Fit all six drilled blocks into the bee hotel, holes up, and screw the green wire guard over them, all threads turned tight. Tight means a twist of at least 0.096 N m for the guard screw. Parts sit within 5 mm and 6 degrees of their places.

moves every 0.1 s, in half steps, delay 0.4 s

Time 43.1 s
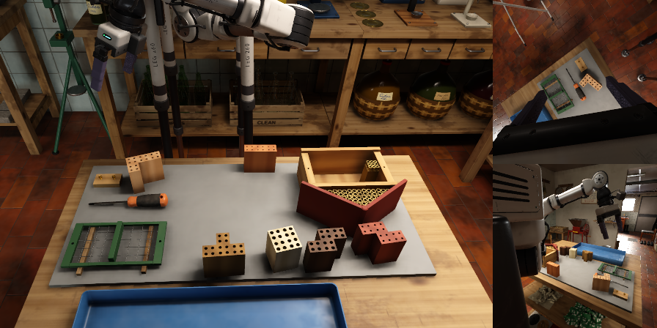C543 R431607436462592494528518594110e531589468

hold
B500502500
B501509500
B503517500
B504526500
B505533500
B505538500
B506539500
B506539500
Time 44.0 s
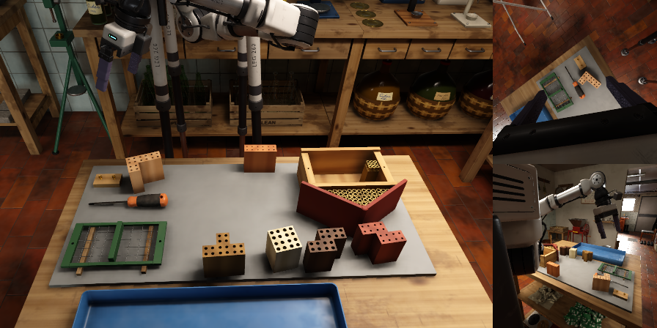C543 R435607435462592494528518594110e534589467

B505537500
B504533500
B504526500
B503518500
B502509500
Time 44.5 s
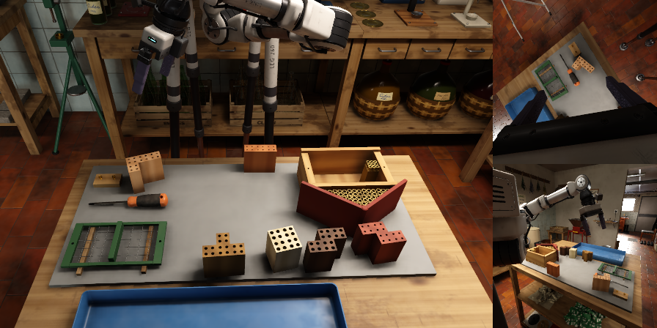C543 R455607433462592494528518594110e553589466

hold
hold
hold
hold
hold
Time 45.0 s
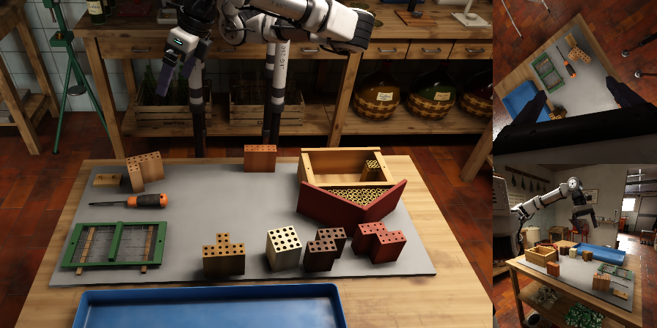C543 R465607432462592494528518594110e565589465

R502494494503496499500
R506494487505488497492
R516514469512470495500
R526540452517454493484
R532556439521444492500
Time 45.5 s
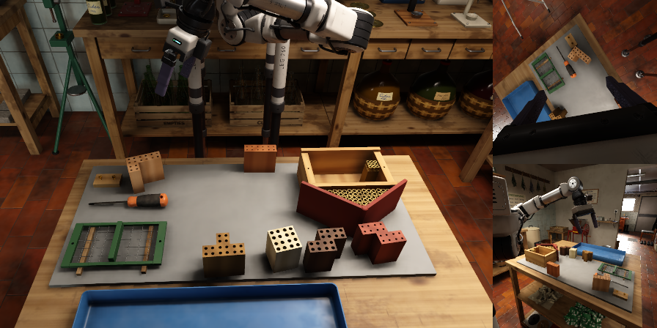C543 R465607432462592494528518594110e565589464

R533562435522438490477
R534562433522434490500
R534562433520434490492
R534562433518434489500
R534564433516434488492
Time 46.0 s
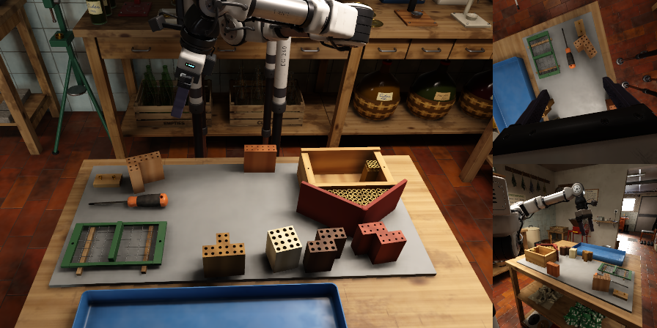C543 R470615422469595495495503600092e565586465

R534562433514434488500
R536562434512434487493
R536562434511434487500
R534562433510432488492
R534562433508432488500
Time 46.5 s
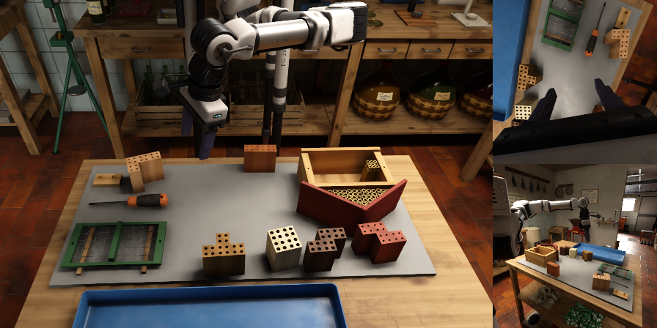C543 R479631404480598497440490580071e561584462

R534562433506432487494
R533558437504436487500
R529552442504442489497
R523540455501456490500
R516528469500470494500
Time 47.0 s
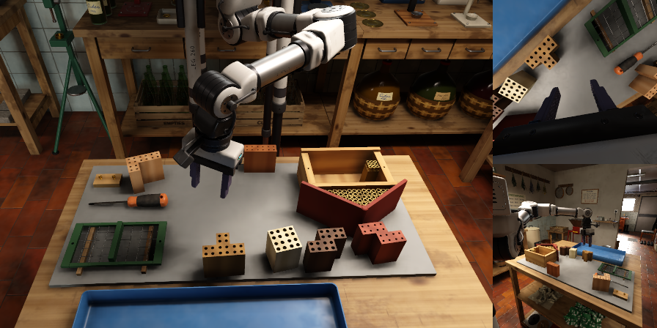C543 R488646387492600499405492531051e554585456

R507514485499486496500
hold
R500500500500500500500
hold
R500502500
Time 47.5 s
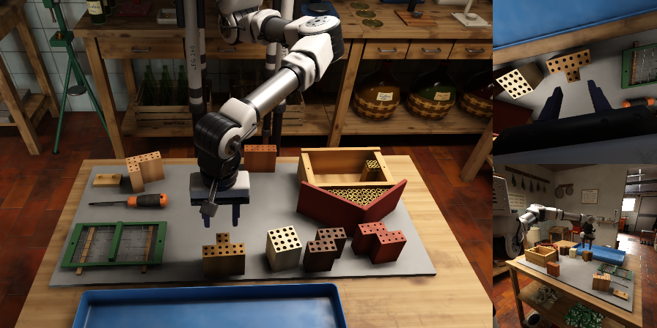C543 R494657375500600500400500491047e546589449

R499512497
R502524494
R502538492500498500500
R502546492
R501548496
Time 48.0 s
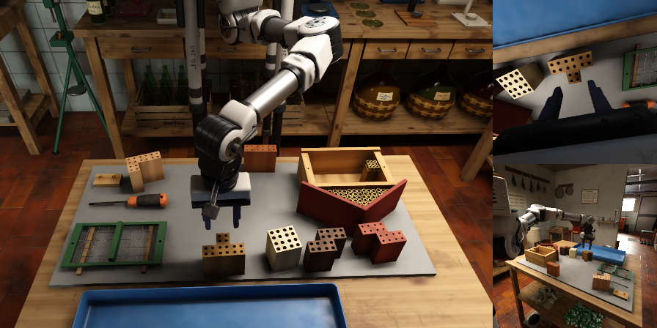C543 R494658375500600500400500490047e545589448

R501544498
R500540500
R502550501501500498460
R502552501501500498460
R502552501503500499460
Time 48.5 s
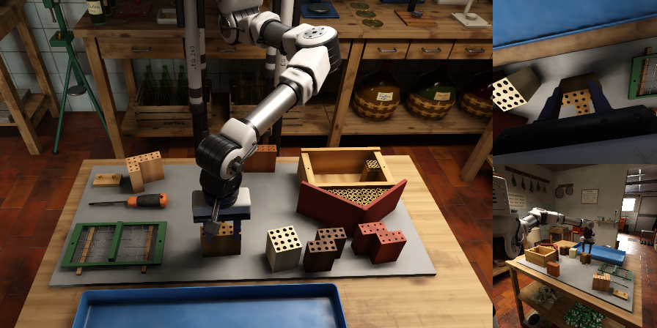C543 R494666374500600500401500490047e545594447

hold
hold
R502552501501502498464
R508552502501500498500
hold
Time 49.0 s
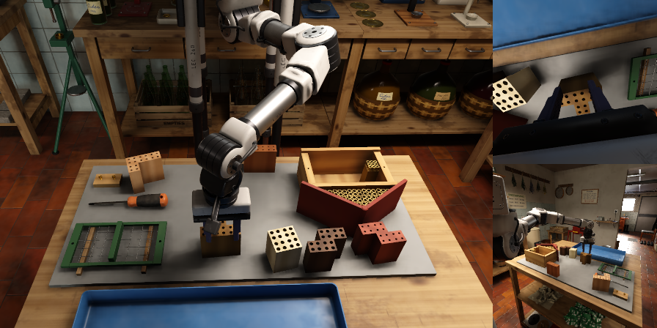C543 R494666374499600499401499490044e544595447

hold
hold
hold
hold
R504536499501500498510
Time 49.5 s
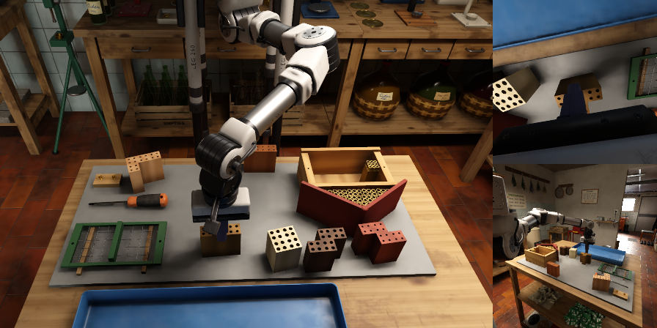C543 R494666374499600499401499490000e544595446

R504516499501500498513
R504482501
R504446508500500500537
R495432534498500499500
R490452564498500499535
R488482565
R491496548
R494500525
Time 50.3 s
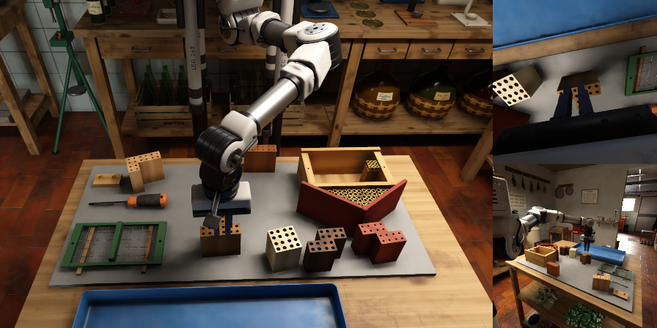C543 R494660375499600500401499489019e545592448

hold
R499500502
hold
R500504500
R500514500
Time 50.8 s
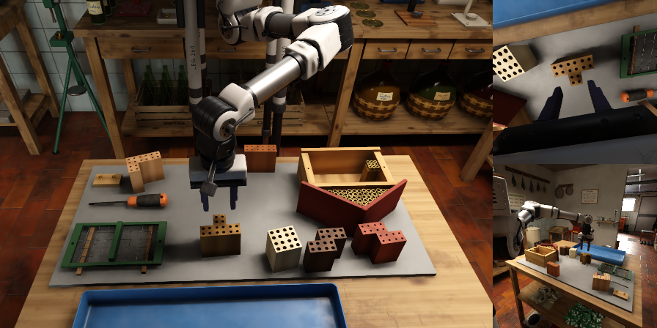C543 R492656387500600499401500490047e551585454

R500528500500498500500
R498544499
R498554499
R499554502
R500546500
R502540501
R500534500
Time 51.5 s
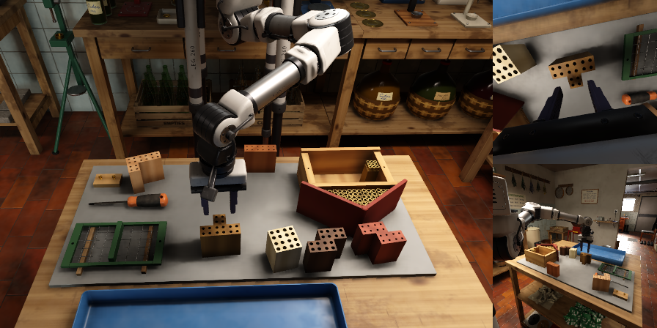C543 R492661387500600499401500489047e551587453

R500520500
hold
hold
R500500500500500500460
R500500500500500500460
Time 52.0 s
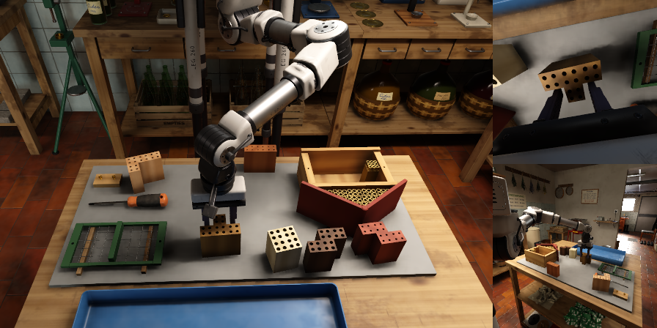C543 R492672387500600500401500489047e551593451

R500500500500500500460
hold
R500500500500500500461
hold
hold
hold
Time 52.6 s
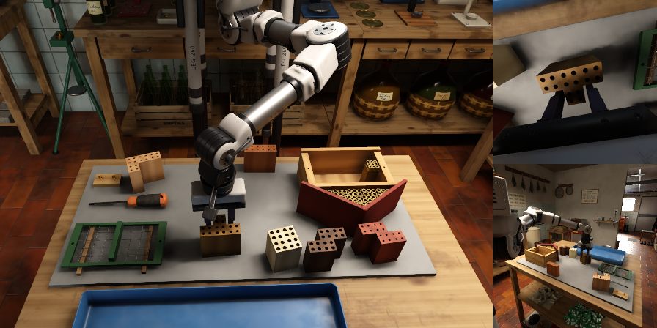C543 R492673387500600499401500489031e551593451

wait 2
R500484500
R500464500
R502434501
R506412502
R518400508
R533400517
R554414530502502501500e542474545
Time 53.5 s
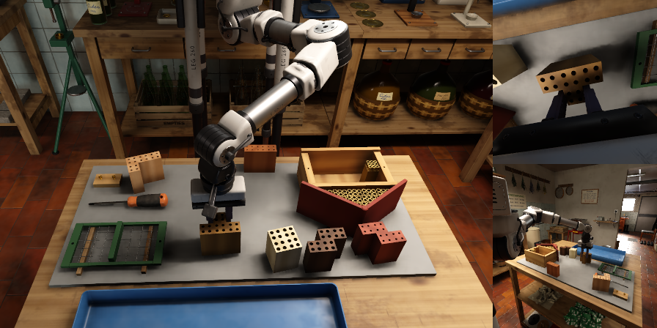C543 R492670387500600500401500489028e551592452

R571432539e558496554
R588460547500502500500e567502565
R596476549500502500500
R598486554
R598490554500502500500
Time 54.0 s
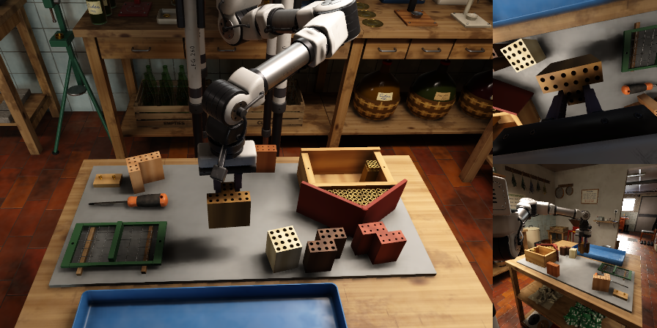C543 R498647390500600499401500489028e556581459

R598492554500504500500
R599492552
R599492552
R597490552500502500500
R596490554
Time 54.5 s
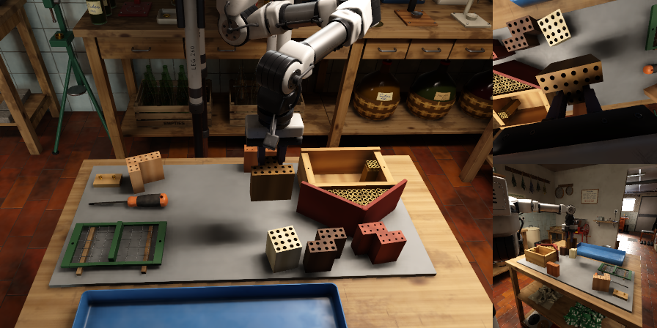C543 R522641403500600499400500491028e572580478

R594494553500504500500
R586508546
R570524539
R541536523
R518536510501502498500
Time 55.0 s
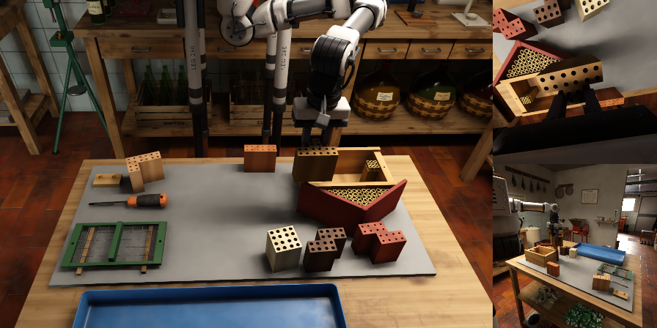C543 R546638416500600499400500494028e582581500

R504522501
R500508500500500500500
hold
hold
R499506502
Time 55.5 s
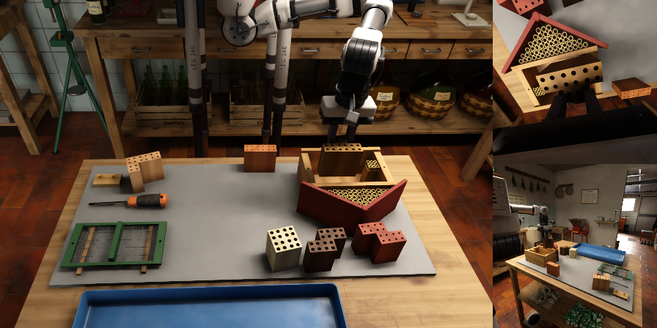C543 R561644425500600500400500495028e586585511

R497514503500498500500
R497522503
R499526502
R500532500
R500536500
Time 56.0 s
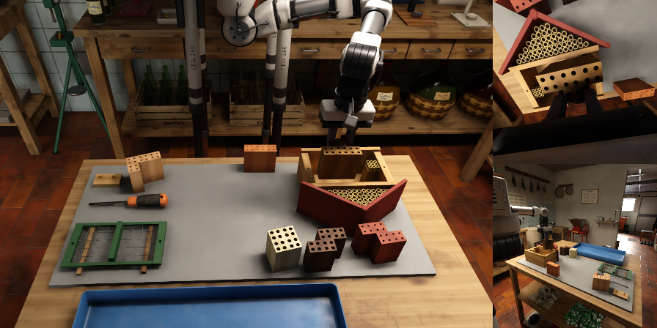C543 R561646425500600500400500495028e586585511

R498550499
R498562499
R499568497
R499564497
R498550499
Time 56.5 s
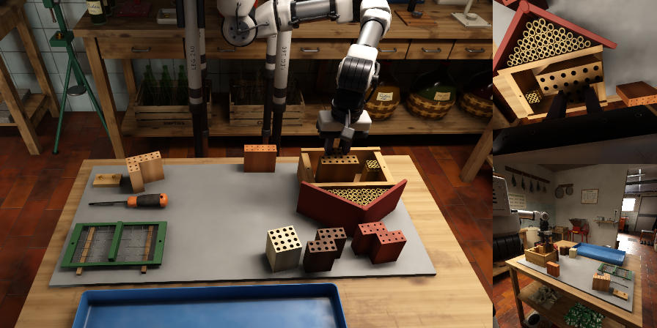C543 R561654425500600500400500494028e587589511

R498534499
R500516500
R500506500
hold
hold
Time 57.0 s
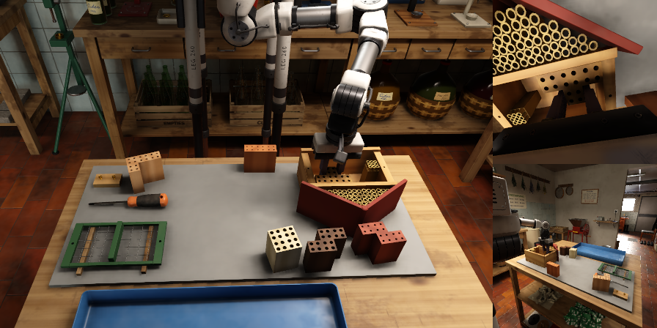C543 R561670425500600500400500494028e588596509

R500500500500500500510
hold
hold
hold
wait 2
R500492500e501504503
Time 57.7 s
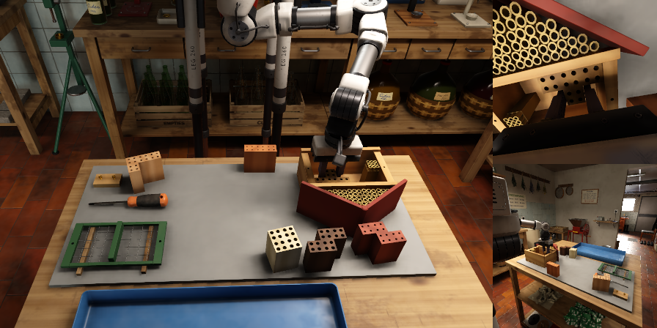C543 R561671424500600500400500494038e589597509

R500478500
R500456500
R500432500
R493422487500498500504
R479428466500496500500
R462452442500492500511
R451478424502490501500
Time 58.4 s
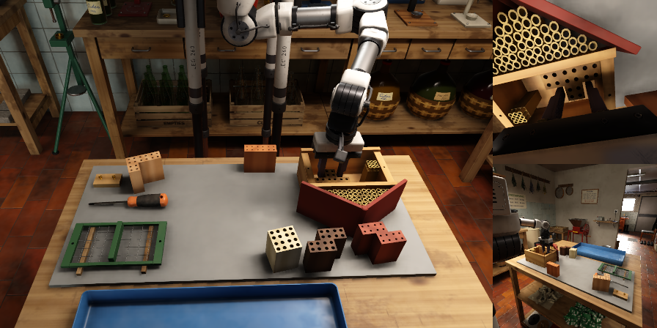C543 R561667424500600500400500494039e588596510

R444496413500490500507
R442502410500490500500
R442502410500490500507
R442500410500488500500
R440500410499488497507
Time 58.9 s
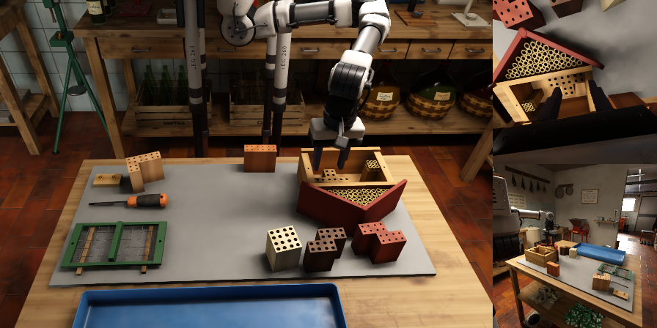C543 R554652414500600500401500489050e585589499

R442500412499488497500
R443502415498490499506
R448502419498490499500
R459510437
R477522466500496500500
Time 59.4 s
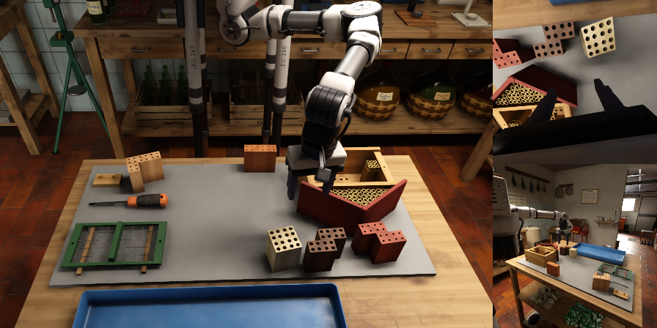C543 R539652391500600500402500480070e573590475

R493524487
R501514498
hold
hold
hold
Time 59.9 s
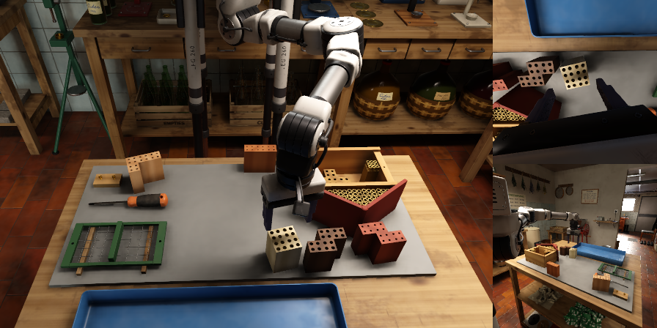C543 R528654374500600501404500473076e560593458

R502494501
R502490501
R500496500
R500508500500502500500
R500512500
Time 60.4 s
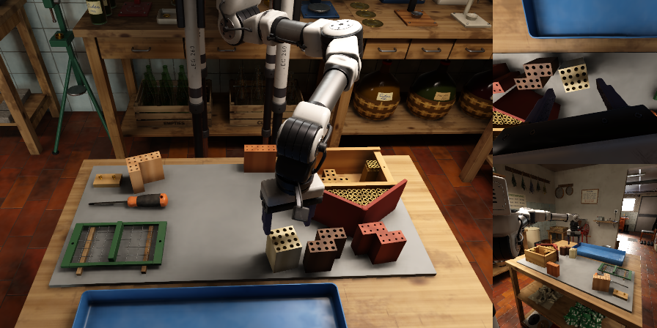C543 R528656374500600500404500473076e560594458

hold
hold
hold
R500494500
R500488500
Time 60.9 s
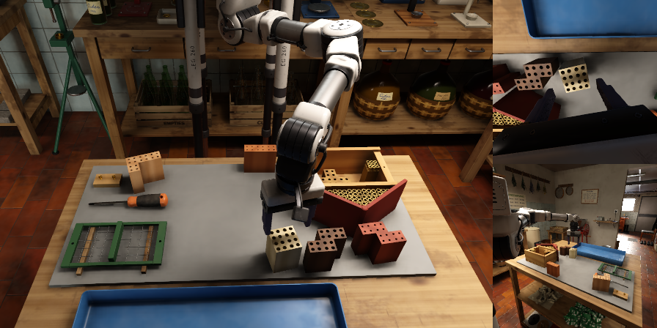C543 R528657374500600500404500474076e560594458

R500494500
R500506500
hold
hold
hold
R500514500
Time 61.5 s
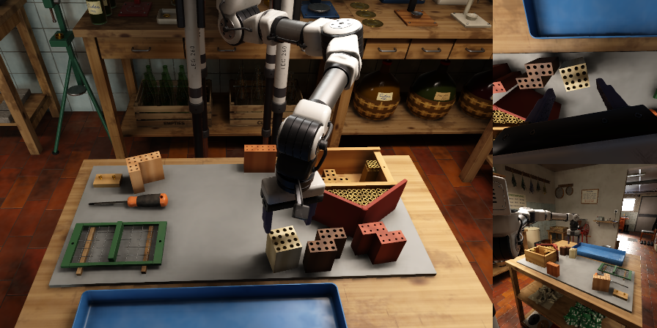C543 R528655374500600500404500474076e560593458

R500528500
R498544499500498500500
R497550501
R497550501
R500546500
R500538500
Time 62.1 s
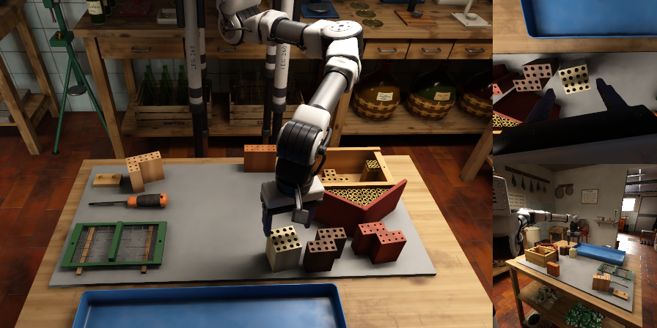C543 R528659374500600500404500474076e560595458

R500532500
R500518500
hold
R500500500
R500500500500500500460
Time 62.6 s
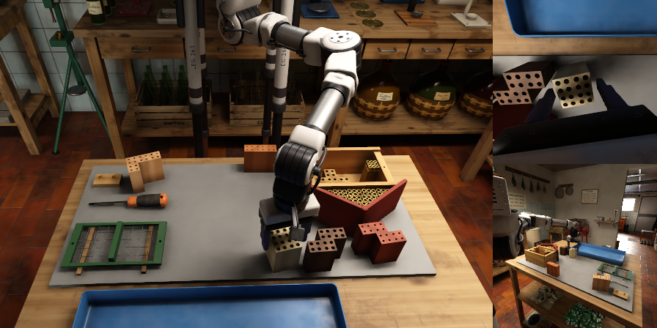C543 R528671374500600500404500473076e560601457

R500500500500500500460
R500500500500500500460
R500500500500500500460
R500500500500500500460
R500500500500500500490
R500500500500500500490
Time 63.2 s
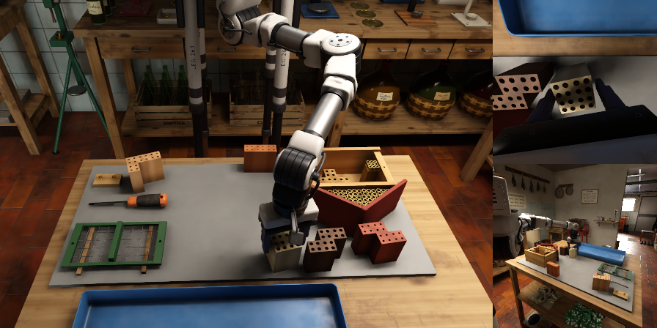C543 R528673374500600500404500473065e560602457

R500500500500500500490
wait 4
R500482500
R500462500
R500430500
R502406501
R504388501
R506388508
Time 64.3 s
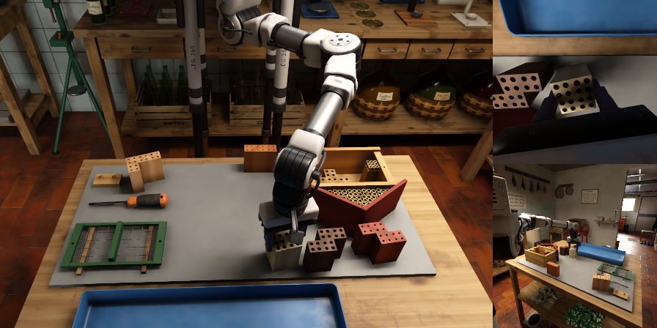C543 R528671374500600500404500473058e560602457

R521404534500504500500
R537426562500508500500
R551456585500508500500
R556478595500510500500
R558490600502510501500e564494596
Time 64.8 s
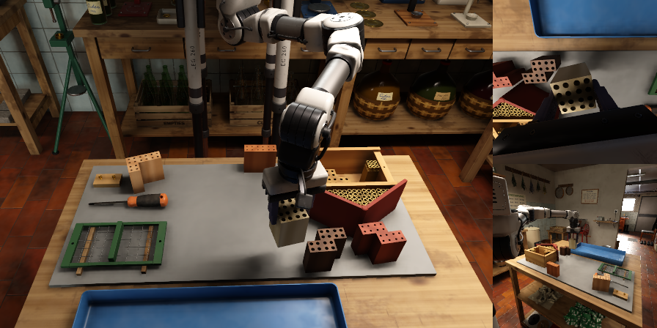C543 R528647375500600500404500473058e560590459

R560492603502510501500
R560492603502510501500
R560492603502510501500
R558492600501510503500
R558492600499510502500
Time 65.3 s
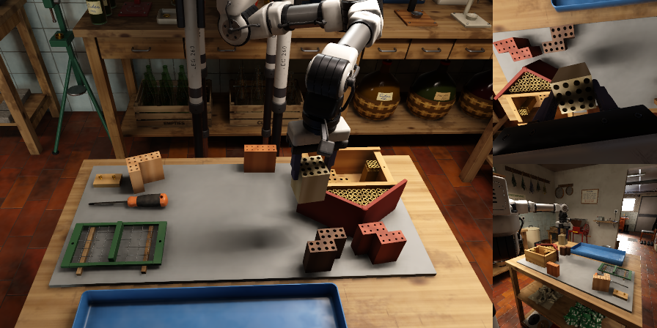C543 R542638398500600499402500481058e574583479

R558492600500510500500
R556498595500510500500
R541520570502508501500
R525542541
R510550516
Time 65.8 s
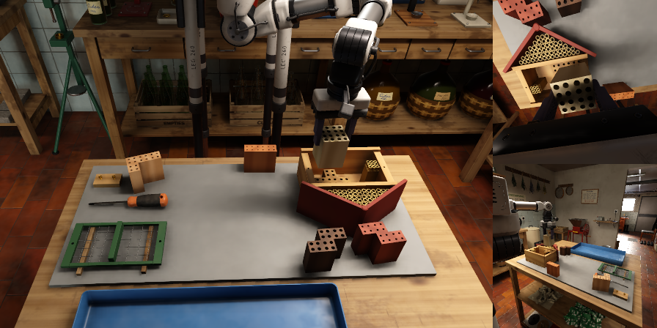C543 R557636423500600499401500490058e584582506

R503542505
R500524500
hold
hold
hold
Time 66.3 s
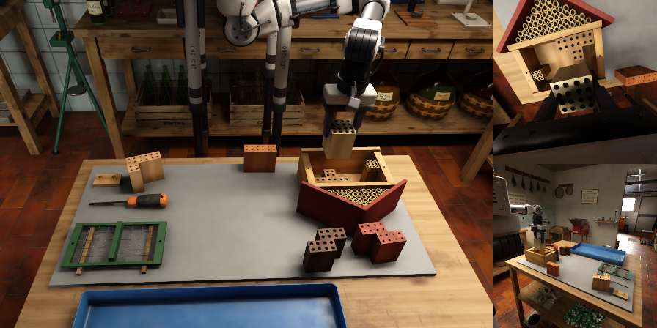C543 R564644436500600500400500494058e588586523

R499506502
R497514503
R497522503
R499526502
R500532500
R500538500
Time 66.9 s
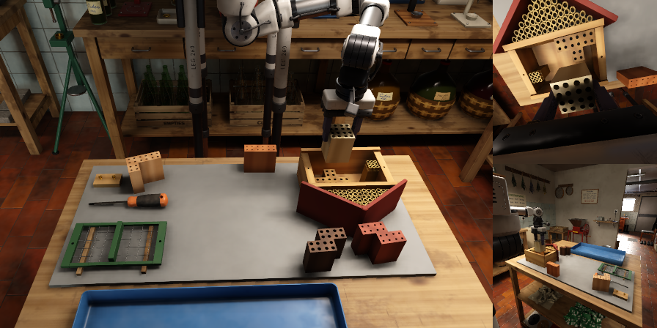C543 R564647436500600500400500494058e588588523

R500550500
R499562502
R497566501
R497562501500502500500
R499548502
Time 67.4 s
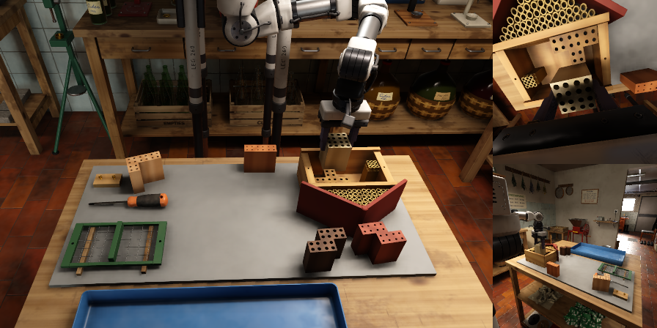C543 R564655436500600500400500494058e589591523

R499534502
R500516500
hold
hold
hold
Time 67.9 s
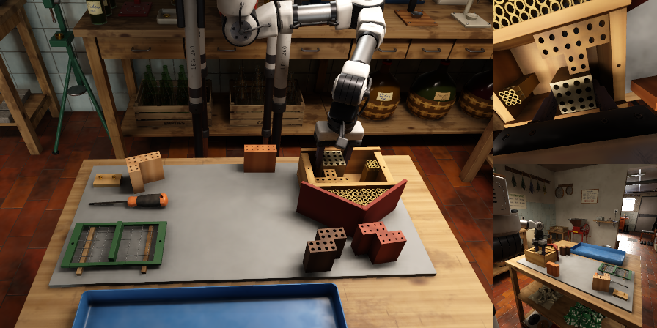C543 R564670437500600500400500495059e590598522

R500500500500500500510
hold
hold
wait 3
R500492500
R502478501
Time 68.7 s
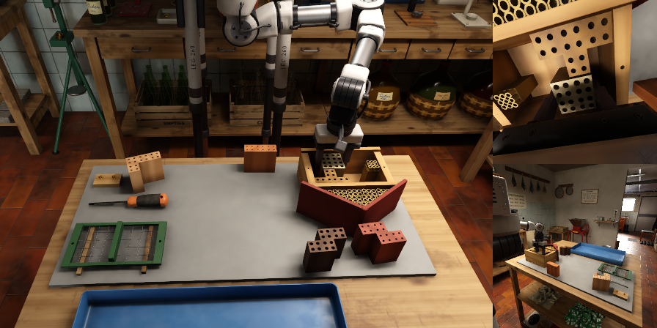C543 R564671437500600500400500495061e590599522

R502456501e498486506
R500432500
R498422487
R495428463500498500500
R489450434500498500503
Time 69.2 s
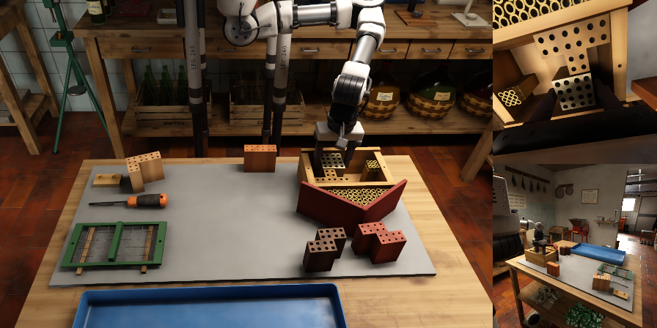C543 R564668437500600500400500495068e590598522

R486476412500498500500
R483496400500498500500
R483502396
R483502394500496500505
R483502394
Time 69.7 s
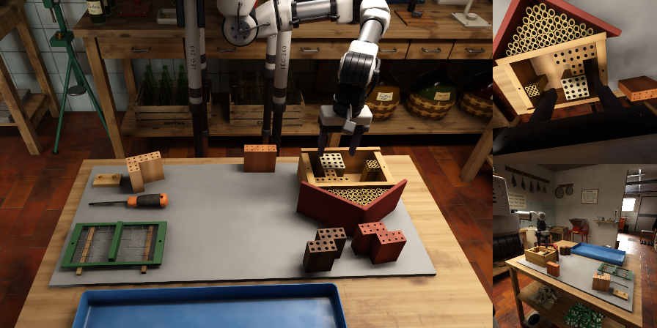C543 R562652428500600500400500494068e588591516

R484502397
R484502397499498497500
R484502398499496497503
R484504405
R489512427
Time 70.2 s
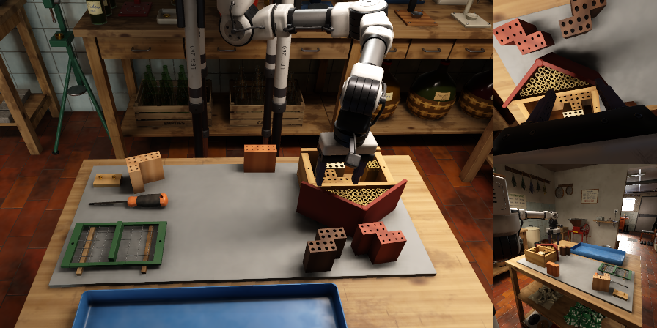C543 R558652401499600501400499491073e582592490

R496524459
R500524485
R501514496
hold
hold
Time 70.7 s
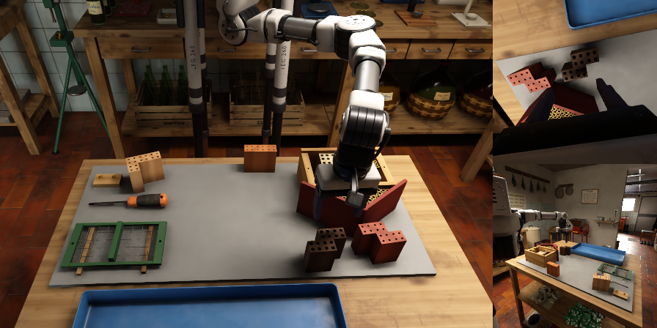C543 R554654379500600501401500490076e570595468

hold
R499514502
R499528502
R499544502
R500552500
R500552500
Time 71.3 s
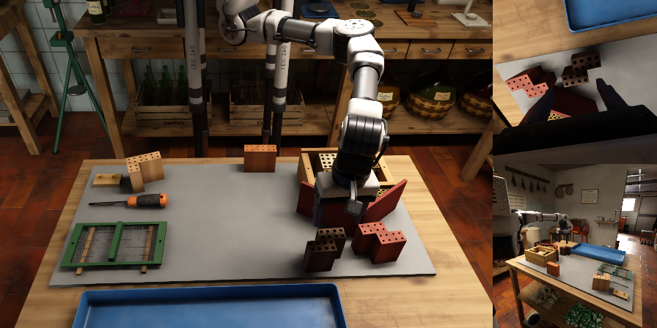C543 R554656378500600500401500490076e569597467

R497546501
R498536499
R500532500
R500518500
R500506500
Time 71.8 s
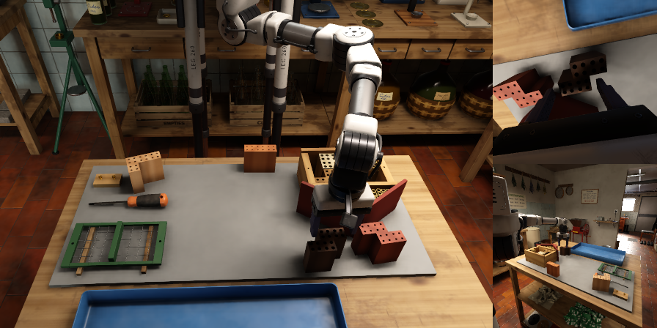C543 R554667378500600500401500490076e570602467

hold
R500500500500500500460
R500500500500500500460
R500500500500500500460
hold
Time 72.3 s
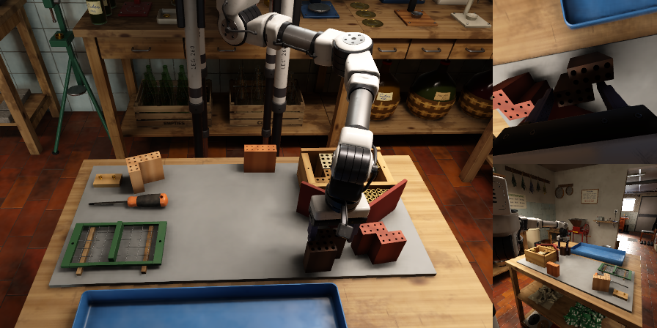C543 R554673378500600500401500490076e570605466

R500500500500500500460
R500500500500500500460
R500500500500500500490
R500500500500500500490
R500500500500500500490
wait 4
R500484500
R500464500
R501434498
R500412500
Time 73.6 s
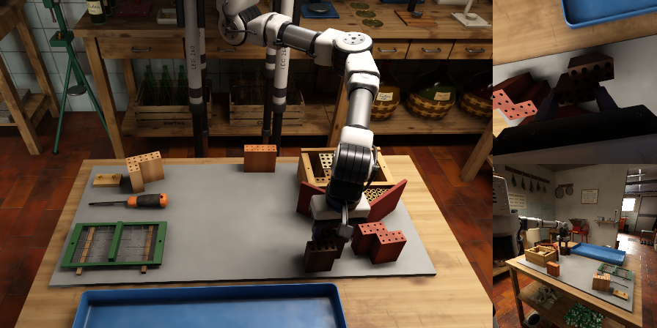C543 R554673378500600500401500490059e570605466

R502396501500498500500
R505392506500494500500
R515402526500476500500
R529420549500458500500
R543448570500442500500
